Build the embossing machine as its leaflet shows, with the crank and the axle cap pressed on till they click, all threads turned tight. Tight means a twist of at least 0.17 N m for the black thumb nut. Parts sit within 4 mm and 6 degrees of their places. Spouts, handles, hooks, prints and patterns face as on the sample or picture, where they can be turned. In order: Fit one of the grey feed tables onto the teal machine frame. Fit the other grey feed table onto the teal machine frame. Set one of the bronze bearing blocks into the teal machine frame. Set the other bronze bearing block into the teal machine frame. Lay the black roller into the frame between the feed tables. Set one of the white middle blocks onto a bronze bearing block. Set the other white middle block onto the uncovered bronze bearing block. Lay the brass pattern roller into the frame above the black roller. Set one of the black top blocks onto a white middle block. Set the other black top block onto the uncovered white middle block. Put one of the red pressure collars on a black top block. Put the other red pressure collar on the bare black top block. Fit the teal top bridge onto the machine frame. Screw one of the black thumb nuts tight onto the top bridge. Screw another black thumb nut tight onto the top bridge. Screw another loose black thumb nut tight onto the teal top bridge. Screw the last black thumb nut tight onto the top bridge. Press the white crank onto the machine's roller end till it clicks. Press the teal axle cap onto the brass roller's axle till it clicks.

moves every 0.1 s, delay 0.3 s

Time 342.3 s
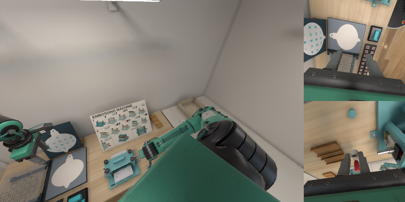C541 R493690334492594532404501472021e580614352 L377631303500600500543500410059e358544218

R500494497488513498500
R500498497487514499500
R499499497487514500500
R499499498487514501500
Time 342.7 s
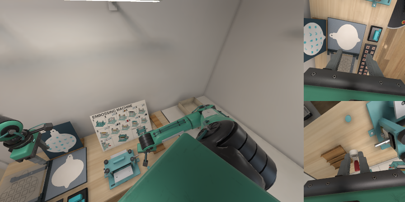C541 R493686333501599512400501494021e580613353 L377631303500600500543500410059e358544217

R499499498487514501500
R498499497487514502500
R498499497488514502500
R498499497488514503500
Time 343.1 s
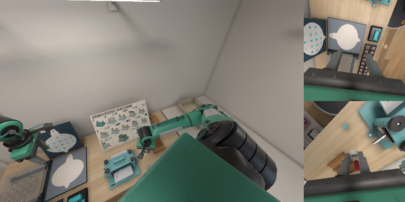C541 R493686332501600495401501513021e581612353 L377631303500600500543500410059e358544217

R497499497488514504500
R497498497488514505500
R497498497488513505500
R496498498488513506500
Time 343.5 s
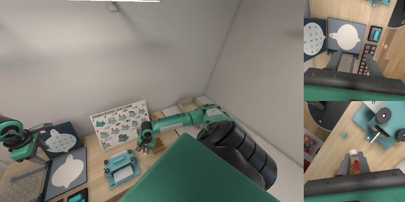C541 R491686331492597476407501536021e585610352 L377631303500600500543500410059e358544217

R496498498489514506500
R496498498489514507500
R495497499490514508500e511494497
R496497499490514508500
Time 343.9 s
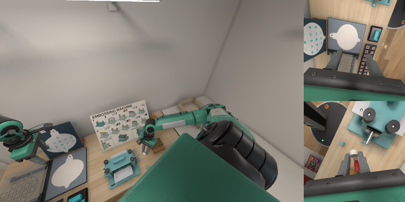C541 R490685331480591464414502552021e590609350 L377631303500600500543500410059e358544217

R495497499490514508500
R495498499490514509500
R495500500491514510500
R496503500492514510500
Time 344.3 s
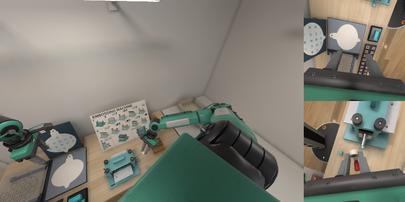C541 R487684331459581457429502570021e595606348 L377631303500600500543500410059e358544217

R496505500493514510500
R496510500493513510500
R496514500494512510500
R497514500496510508500
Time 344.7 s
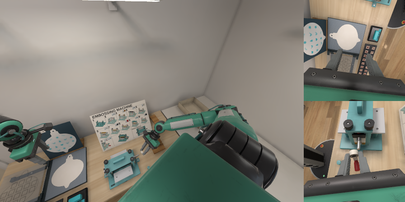C541 R486686332442570458442501582021e600606344 L377631303500600500543500410059e358544217

R499512500497507505500
R499508499498504503500
R500504499500503502500
hold
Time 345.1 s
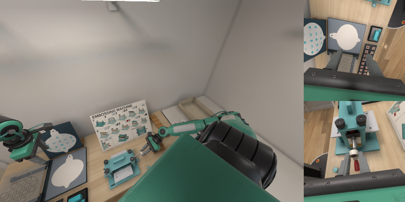C541 R484692332429560463455501589021e603612337 L377631303500600500543500410059e357544217

hold
R500499499
hold
hold
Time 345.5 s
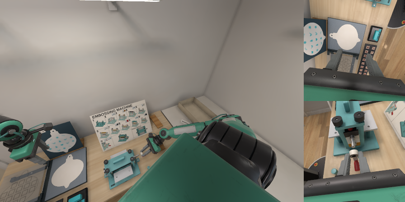C541 R484693332427558465457501590021e603613336 L377631303500600500543500410059e357544218

hold
R497499497499500500500
R494499496
R493499496
R494499496
R495499496
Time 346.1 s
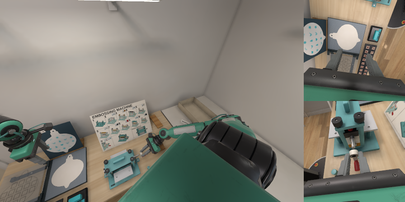C541 R483693331427558464457502590021e602614336 L377631303500600500543500410059e357544218

R495499496
R495499496
R495499496
hold
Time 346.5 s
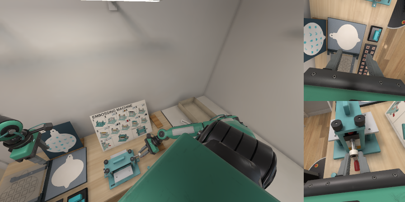C541 R481693331427558464457501590021e601615336 L377631303500600500543500410059e357544217

hold
hold
hold
R496499497
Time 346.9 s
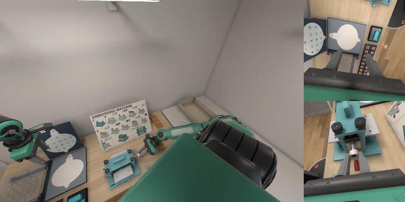C541 R480693330427558464457502590021e600616336 L377631303500600500543500410059e358544218

R491499495
R488499493
R488499493
R489499493
R489499493
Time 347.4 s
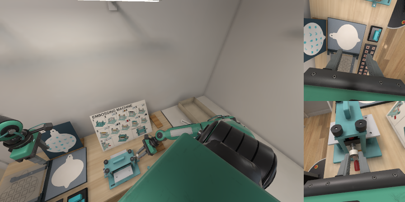C541 R476693328427558464457502590021e598618337 L377631303500600500543500410059e358544217

R487499492
R486499491
hold
hold
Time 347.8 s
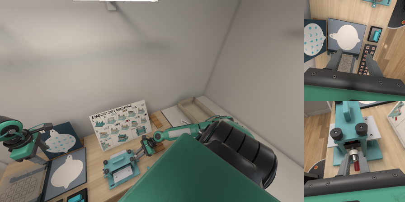C541 R473693327427559464457501590021e595618337 L377630303500600499543500410059e356544217

hold
hold
R489500493
R493500495
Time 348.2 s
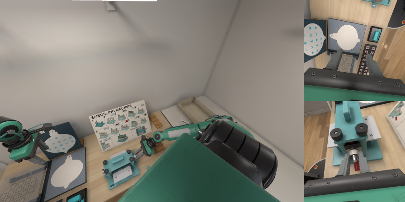C541 R473693327428559465457502590021e595618337 L376630303500600499543500410059e356544217

R497500497
R501500499
R503500500
R505500500
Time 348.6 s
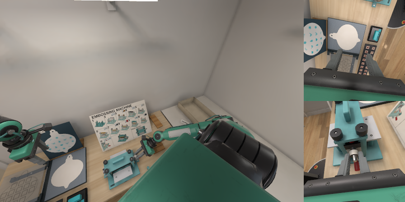C541 R475693328427559464457502590021e596618337 L376631303500600500543500410059e357544217

R506500501
R505500501
R504500500
R503500500
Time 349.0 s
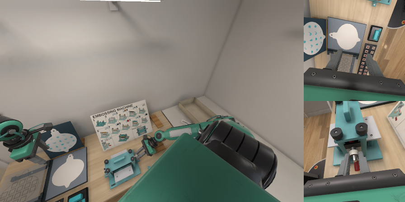C541 R477693328427558464457501590021e598618337 L377631303500600500543500410059e358544218

hold
hold
R501500499
R500500499
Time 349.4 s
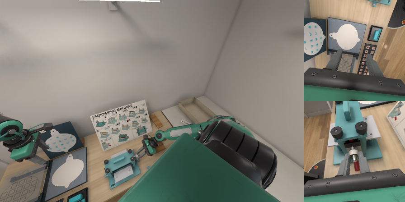C541 R477693328427558464457501590021e599618337 L377631303500600500543500410059e358544218

R498500498
R498500498
R498500498
R498500498500500500514
R499500498
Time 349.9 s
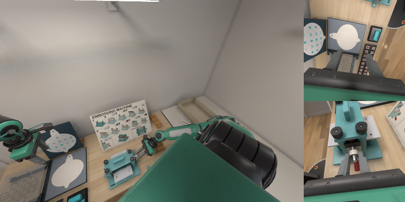C541 R476693328427558464457502590021e597618337 L377631303500600500543500410059e357544218

hold
hold
R501498499
R505496501
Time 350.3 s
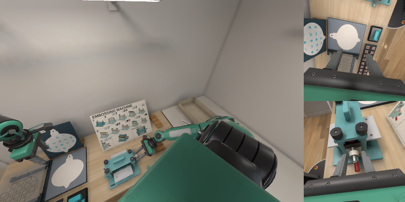C541 R476693328427558464457502590035e598618337 L377631303500600500543500410059e358544218

R509492503
R514489505
R517487506501499499500
R516491502501497498500
R514497497501495497500
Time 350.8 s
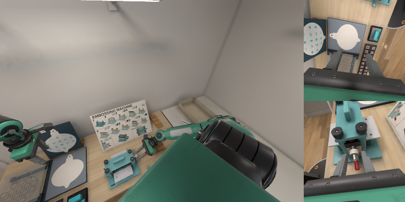C541 R479690329427558464457502590035e600615337 L377631303500600500543500410059e358544217

R511505490503491495500
R511509486504488494500
R511512483505486493500
R513514481506485492500e489501509
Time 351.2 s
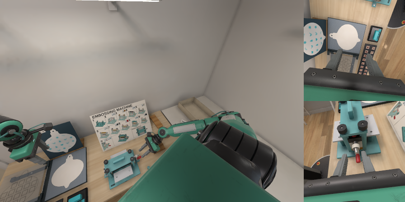C541 R485689329433562460450502587035e602610340 L377631303500600500543500410059e357544217

R513514481507484492500
R513514483507485492500
R512513484507486493500
R510511486507487494500
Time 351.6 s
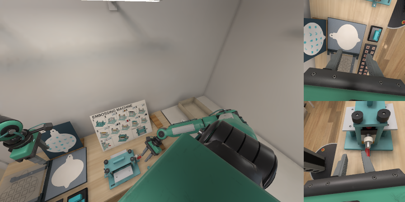C541 R490695322449572453433501574035e599610343 L377631303500600500543500410059e358544217

R509509488506489495500
R506506491504493497500
R504504494502495498500
R502502496501497499500
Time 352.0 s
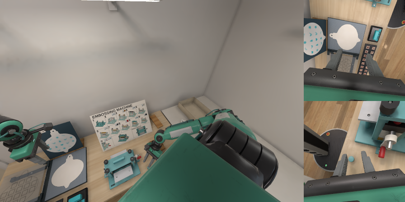C541 R494700317464580452421501562035e596612344 L377631303500600500543500410059e358544217

hold
hold
hold
R500505498501500500494
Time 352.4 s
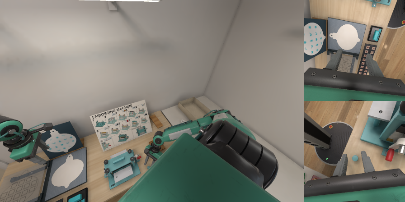C541 R496701315469582452417502556035e595613344 L377631303500600500543500410059e358544217

R500511498
R500515498
R500515499
R500511498
R500507499
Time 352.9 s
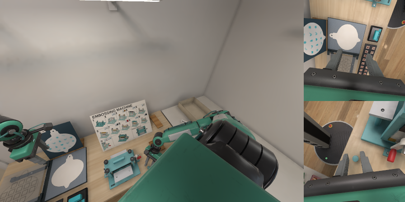C541 R496705315469582452417501556029e594615343 L377631303500600500543500410059e358544218

R500503500
hold
hold
R500499499500500500471
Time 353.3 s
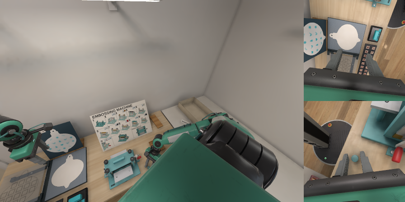C541 R496709314469582452417501556029e593617342 L377631303500600500543500410059e358544217

hold
hold
hold
hold
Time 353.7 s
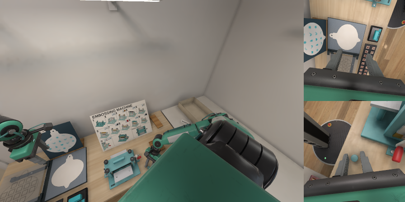C541 R496709314469582452417502556017e593617342 L377631303500600500543500410059e358544217

hold
R501494499501499500500
R501487499503497500500
R501476500506493500500
R502468500509489501500
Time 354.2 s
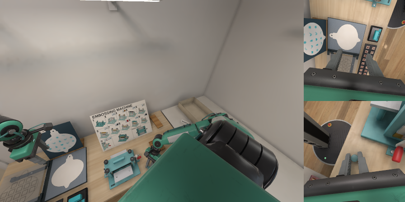C541 R496708314469582452417501556017e593617342 L377631303500600500543500410059e358544217

R501465501511487501500
R501466502512486502500
R500471503512485503500
R500476504512485503500
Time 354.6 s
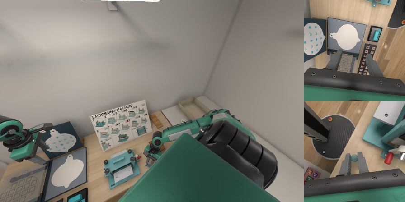C541 R496695315475588460409493541017e594611345 L377631303500600500543500410059e358544218

R499481505512485504500
R498485506511485505500
R497489506511485506500
R497491506511486506500
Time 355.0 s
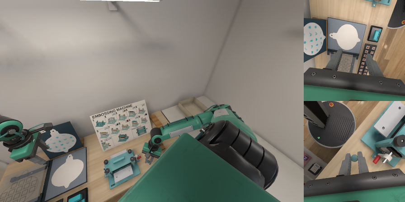C541 R496685318478593471403483518017e595607348 L377631303500600500543500410059e358544217

R497494506510486507500
R496496507509485508500
R496496507509485508500
R495496507509486509500e501492504
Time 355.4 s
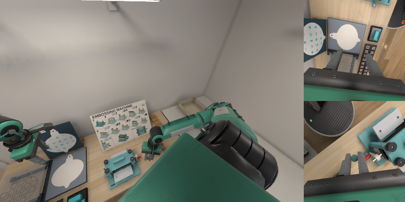C541 R494683320475594478404474497017e595604350 L377631303500600500543500410059e358544217

R495496506508486509500
R495495506508485510500
R496495505507485510500
R496496504506485511500
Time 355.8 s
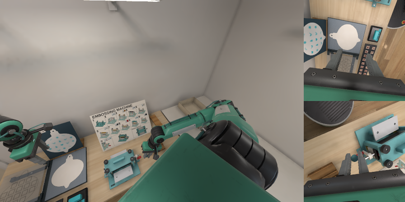C541 R492681324467593484411464472017e596601351 L377631303500600500543500410059e358544217

R495496505505485511500
R495495505505485512500
R495494505504486512500
R496494504503486512500
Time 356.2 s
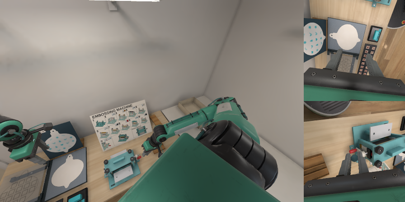C541 R490680326457589483426455450017e598596352 L377630303500600500543500410059e358544217

R495495503502485512500
R496495503501484512500
R496495503501485512500
R496495503500485512500
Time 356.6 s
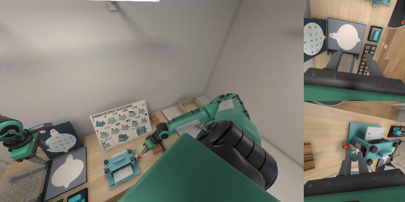C541 R488678329446581477448446434017e600592353 L377630303500600500543500410059e358544217

R496496502499485512500
R496497502499485512500
R497500501498485512500
R497503501497484512500
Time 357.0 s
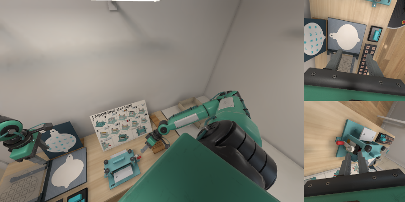C541 R486676331439570464473438426017e599590354 L377631303500600500543500410059e358544217

R498508500496484512500
R498513499496485512500
R499520499495486511500
R500524499495487509500
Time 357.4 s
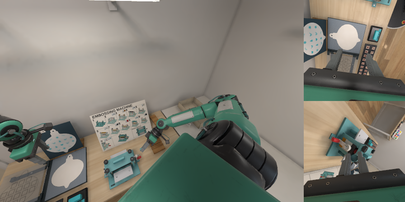C541 R485678332438558447501433426017e597597352 L377630303500600500543500410059e357544217

R500524498496490507500
R500521498498492505500
R500515497499495503500
R501508498499497501500
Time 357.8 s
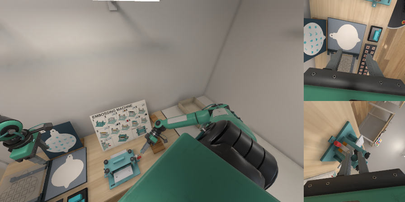C541 R485687332442544432524429434017e591610348 L377631303500600500543500410059e358544217

R501503498
hold
hold
hold
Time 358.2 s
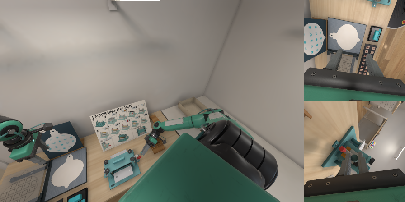C541 R485692331444541428529428437017e587615347 L377631303500600500543500410059e358544217

R497499498
R494500497
R493500497
R494499497
R494499497
